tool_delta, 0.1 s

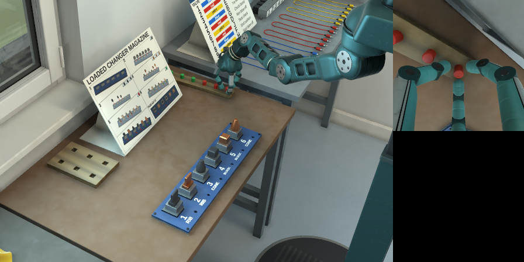R 183 1230 1791, 0 100 0, 92 0 -38, 28, tips 0 -23 152, 19 11 152, -19 11 152. Base. Camera 1264, 3 63 77, 100 -5 0

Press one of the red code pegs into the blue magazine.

R500500500500500500499t500499500i500500500m500500500 B500500500
